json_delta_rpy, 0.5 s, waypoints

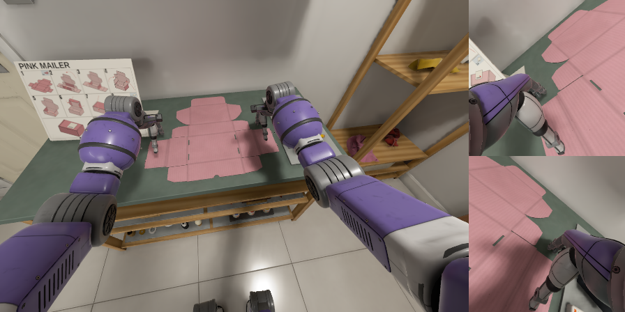R 675 -206 788, -14 -3 -99, 99 1 -14, 96, tips 15 -12 123, 21 106 124, 4 106 125, -13 107 122. L 671 225 789, -14 4 -99, -99 -1 14, 96, tips 15 12 123, 21 -106 124, 4 -106 125, -13 -107 122. Base. Head -9 52. Camera 172 -11 1268, 61 -9 -78, -15 -99 0

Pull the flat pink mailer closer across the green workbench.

{"right": {"position": {"x": 1.8, "y": -0.4, "z": -13.3}, "thumb": {"thumb_x": -0.1, "thumb_y": 0.1, "thumb_z": 0.0}, "index": {"index_x": 0.0, "index_y": -0.1, "index_z": 0.0}, "middle": {"middle_x": 0.0, "middle_y": -0.1, "middle_z": 0.0}, "ring": {"ring_x": 0.0, "ring_y": -0.1, "ring_z": 0.0}}, "left": {"position": {"x": 1.2, "y": -0.1, "z": -13.6}}, "base": {"forward": -0.1, "left": -0.3, "turn_left": 0.0}}
